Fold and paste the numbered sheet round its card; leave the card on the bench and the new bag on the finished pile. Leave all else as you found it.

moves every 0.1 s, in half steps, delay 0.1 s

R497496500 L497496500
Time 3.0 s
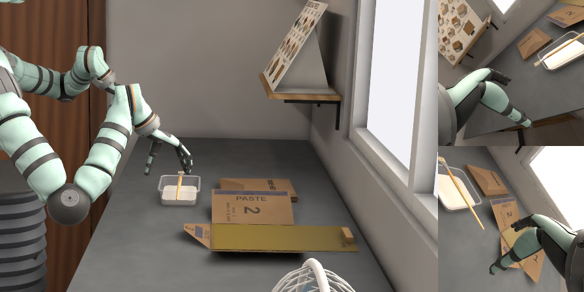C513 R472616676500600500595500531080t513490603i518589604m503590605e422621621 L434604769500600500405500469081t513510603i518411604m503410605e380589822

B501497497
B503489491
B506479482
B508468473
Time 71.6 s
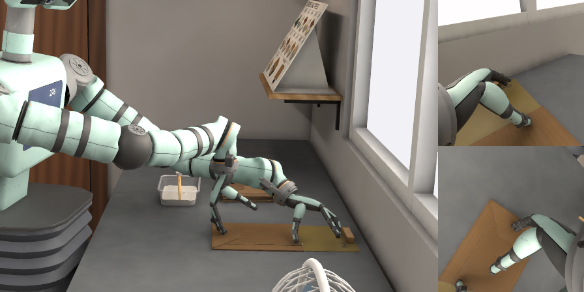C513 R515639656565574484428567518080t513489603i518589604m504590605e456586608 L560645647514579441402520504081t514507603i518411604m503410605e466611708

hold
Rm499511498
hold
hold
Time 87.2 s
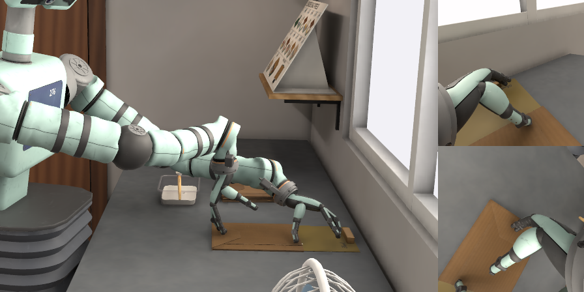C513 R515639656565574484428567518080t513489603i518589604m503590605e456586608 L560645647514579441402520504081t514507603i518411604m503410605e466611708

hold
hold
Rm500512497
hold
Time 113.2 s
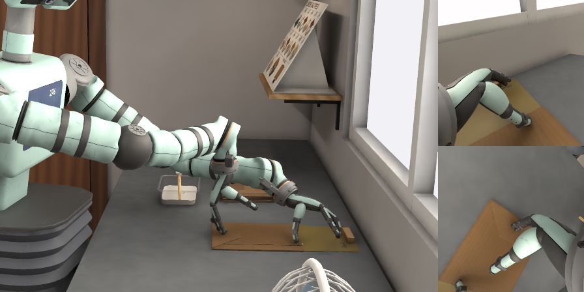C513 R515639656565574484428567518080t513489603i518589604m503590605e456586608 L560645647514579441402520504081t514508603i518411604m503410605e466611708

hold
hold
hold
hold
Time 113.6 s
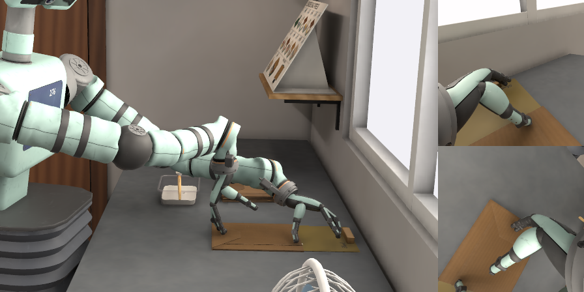C513 R515639656565574484428567518080t513489603i518589604m503590605e456586608 L560645647514579441402520504081t514508603i518411604m503410605e466611708

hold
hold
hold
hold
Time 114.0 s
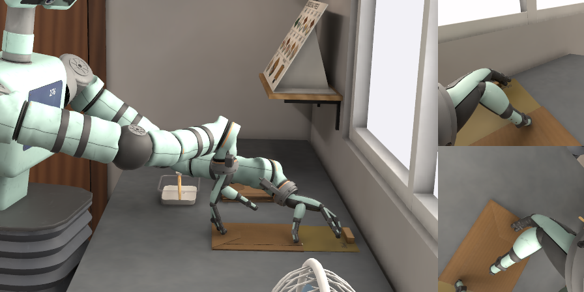C513 R515639656565574484428567518080t513489603i518589604m503590605e456586608 L560645647514579441402520504081t514508603i518411604m503410605e466611708

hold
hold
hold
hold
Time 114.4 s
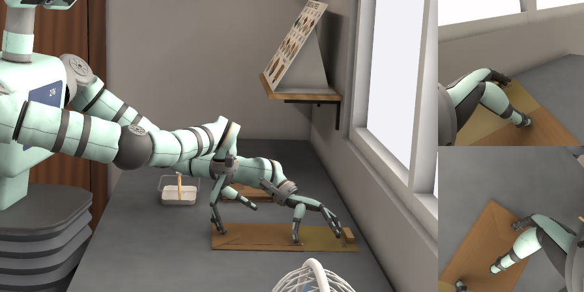C513 R515639656565574484428567518080t513489603i518589604m503590605e456586608 L560645647514579441402520504081t514508603i518411604m503410605e466611708

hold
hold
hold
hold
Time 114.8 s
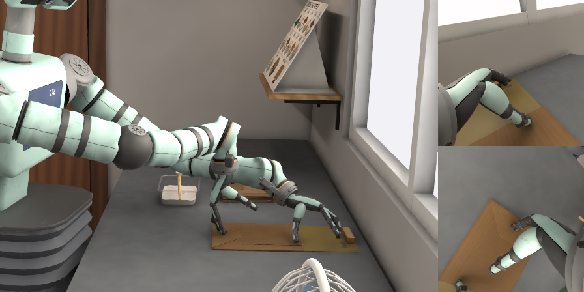C513 R515639656565574484428567518080t513489603i518589604m503590605e456586608 L560645647514579441402520504081t514508603i518411604m503410605e466611708

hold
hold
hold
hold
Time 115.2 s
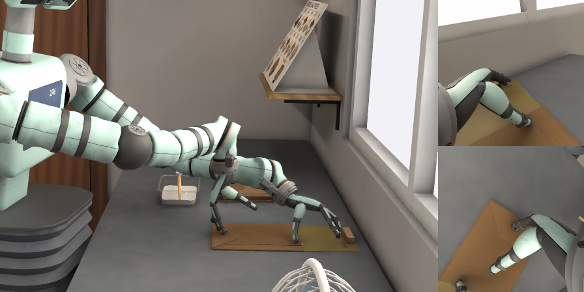C513 R515639656565574484428567518080t513489603i518589604m503590605e456586608 L560645647514579441402520504081t514508603i518411604m503410605e466611708

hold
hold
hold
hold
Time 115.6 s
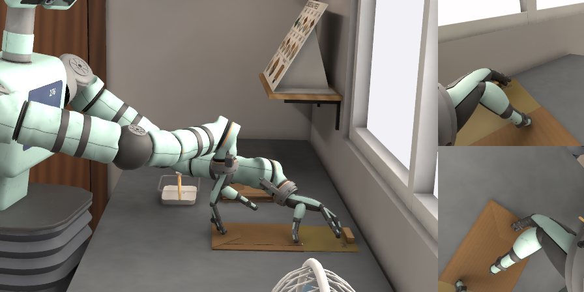C513 R515639656565574484428567518080t513489603i518589604m503590605e456586608 L560645647514579441402520504081t514508603i518411604m503410605e466611708

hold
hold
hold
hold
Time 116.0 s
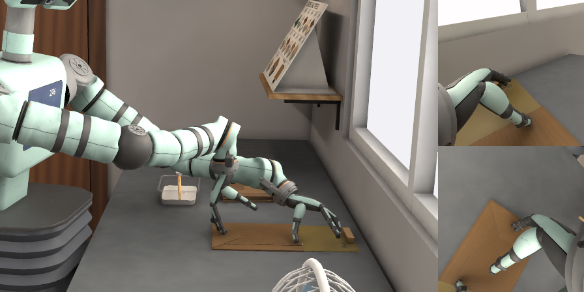C513 R515639656565574484428567518080t513489603i518589604m503590605e456586608 L560645647514579441402520504081t514508603i518411604m503410605e466611708

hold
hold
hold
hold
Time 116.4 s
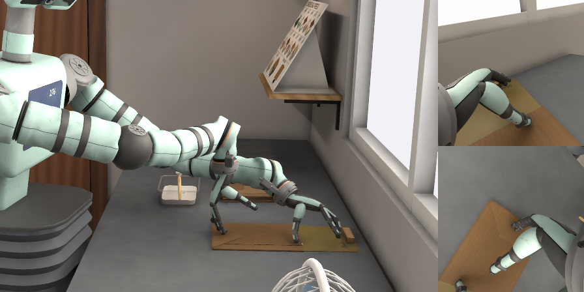C513 R515639656565574484428567518080t513489603i518589604m503590605e456586608 L560645647514579441402520504081t514508603i518411604m503410605e466611708

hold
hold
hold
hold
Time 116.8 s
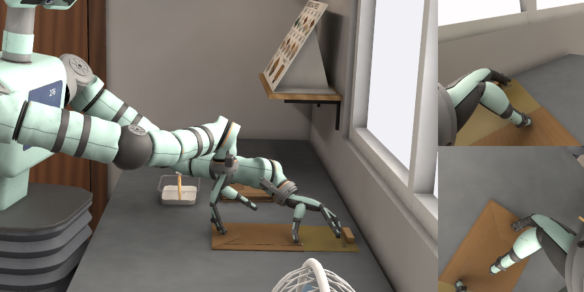C513 R515639656565574484428567518080t513489603i518589604m503590605e456586608 L560645647514579441402520504081t514508603i518411604m503410605e466611708

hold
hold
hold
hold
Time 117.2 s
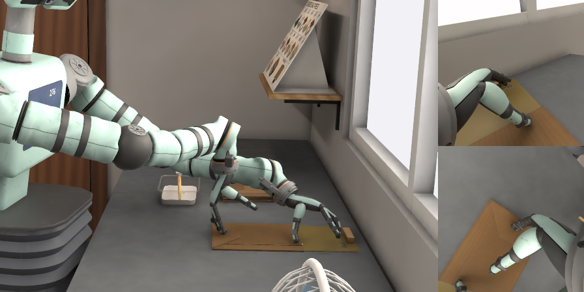C513 R515639656565574484428567518080t513489603i518589604m503590605e456586608 L560645647514579441402520504081t514508603i518411604m503410605e466611708

Lt495498500
hold
hold
hold
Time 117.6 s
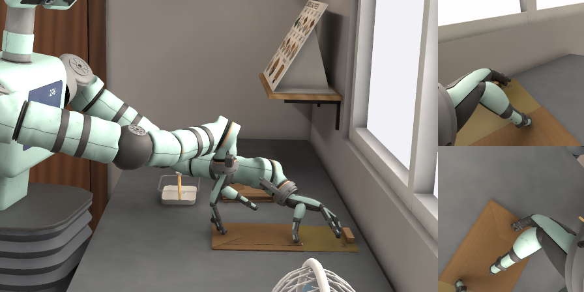C513 R515639656565574484428567518080t513489603i518589604m503590605e456586608 L560645647514579441402520504081t514508603i518411604m503410605e466611708

hold
hold
hold
hold
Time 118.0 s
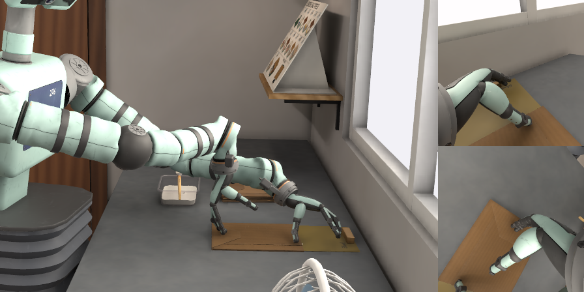C513 R515639656565574484428567518080t513489603i518589604m503590605e456586608 L560645647514579441402520504081t514508603i518411604m503410605e466611708

hold
hold
hold
hold
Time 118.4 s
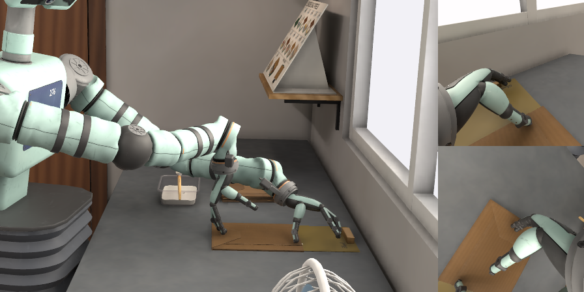C513 R515639656565574484428567518080t513489603i518589604m503590605e456586608 L560645647514579441402520504081t514508603i518411604m503410605e466611708

hold
hold
Rm500512498
hold
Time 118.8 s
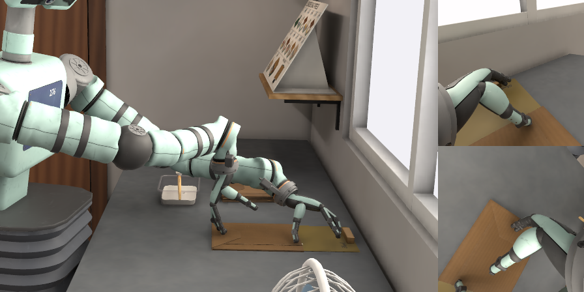C513 R515639656565574484428567518080t513489603i518589604m503590605e456586608 L560645647514579441402520504081t514508603i518411604m503410605e466611708

hold
hold
hold
hold
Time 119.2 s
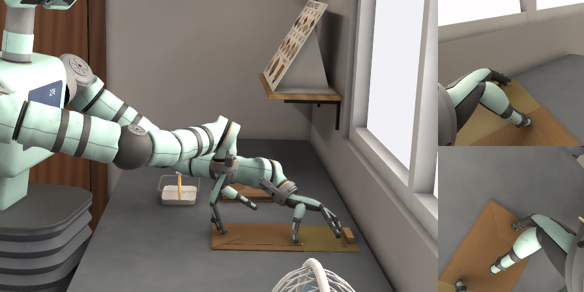C513 R515639656565575484428567518080t513489603i518589604m504590606e456586608 L560645647514579441402520504081t514507603i518411604m503410605e466611708

hold
Rm500512497
hold
hold
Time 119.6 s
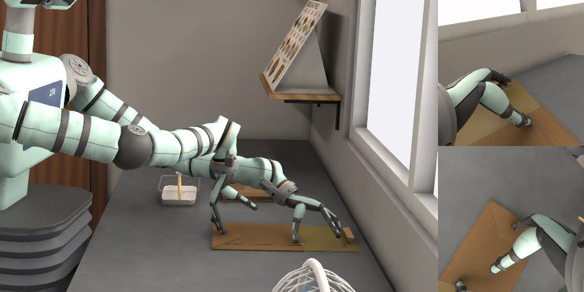C513 R515639656565575484428567518080t513489603i518589604m504590606e456586608 L560645647514579441402520504081t514507603i518411604m503410605e466611708

hold
Rm500512496
hold
hold
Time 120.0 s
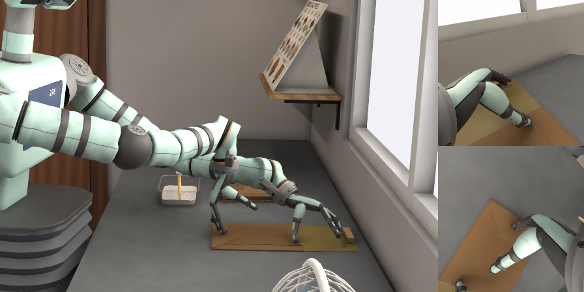C513 R515639656565575484428567519080t513489603i518589604m504590606e456586608 L560645647514579441402520504081t514508603i518411604m503410605e466611708

hold
hold
hold
hold
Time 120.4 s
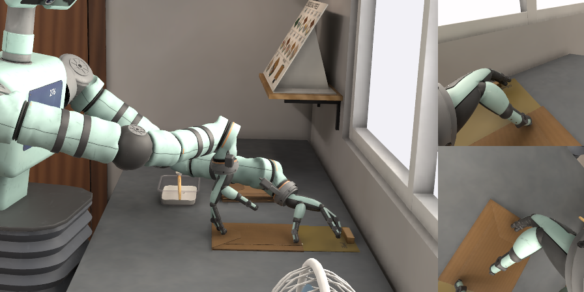C513 R515639656565574484428567518080t513489603i518589604m504590605e456586608 L560645647514579441402520504081t514508603i518411604m503410605e466611708

hold
hold
hold
hold
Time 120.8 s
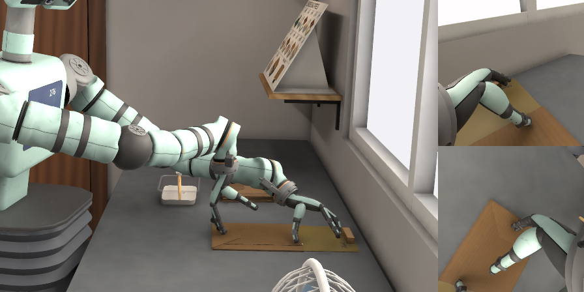C513 R515639656565574484428567518080t513489603i518589604m504590605e456586608 L560645647514579441402520504081t514508603i518411604m503410605e466611708

hold
hold
Rm500511498
hold
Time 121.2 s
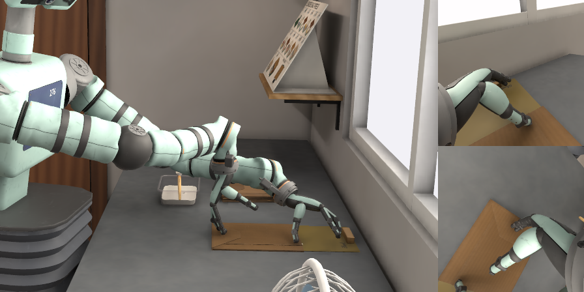C513 R515639656565574484428567518080t513489603i518589604m504590605e456586608 L560645647514579441402520504081t514508603i518411604m503410605e466611708

hold
hold
hold
hold
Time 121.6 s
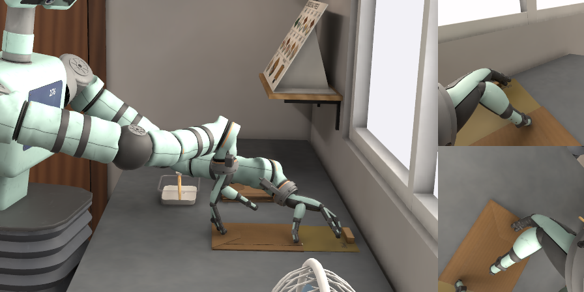C513 R515639656565574484428567518080t513489603i518589604m504590605e456586608 L560645647514579441402520504081t514508603i518411604m503410605e466611708

hold
Rm499511497
hold
hold
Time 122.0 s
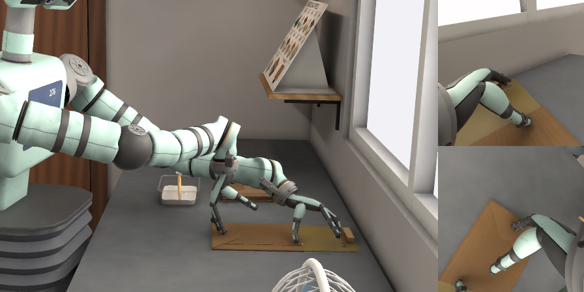C513 R515639656565574484428567518080t513489603i518589604m503590605e456586608 L560645647514579441402520504081t514508603i518411604m503410605e466611708

Lt496498500
hold
hold
hold
